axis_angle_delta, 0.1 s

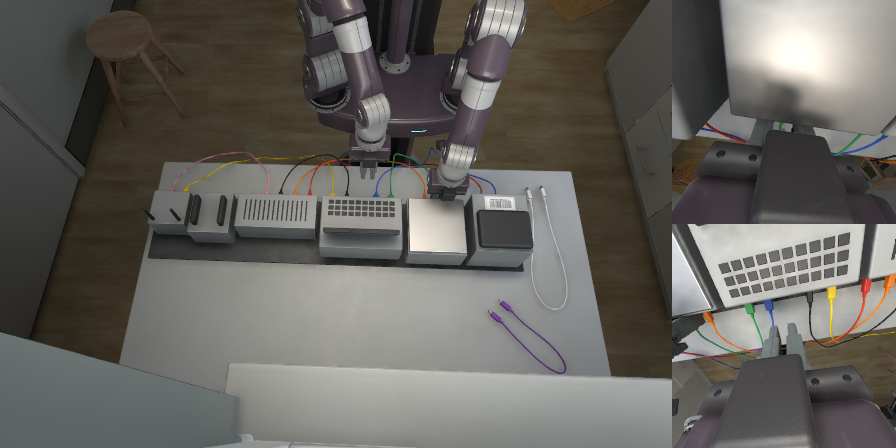R 319 -71 133, 9 0 -100, 0 -100 0, 12. L 344 126 46, 0 0 -100, 0 -100 0, 28. Base. Camera 914 -105 1139, -41 -4 -91, -5 100 -2

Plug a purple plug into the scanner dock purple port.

right position: -0.2 -0.9 -0.1; rotation: 0.24 0.03 -0.97 2.1; gripper: 3.0
left position: -0.1 0.0 1.0; rotation: -0.02 -1.00 0.00 0.9
base: 0.0 0.0 0.0
